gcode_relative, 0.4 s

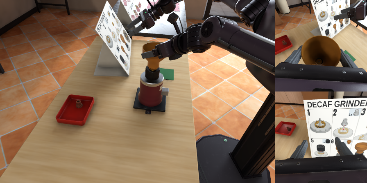R 585 -396 231, 82 -2 -58, -2 -100 0, 76. L 524 -131 262, 46 -69 -56, -84 -55 0, 93. Base. Camera 693 513 641, -12 -74 -67, -99 15 2

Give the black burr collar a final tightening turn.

T2 G91 G1 X2.3 Y-0.6 Z1.9 A0.0 B1.0 C0.2 S87.5
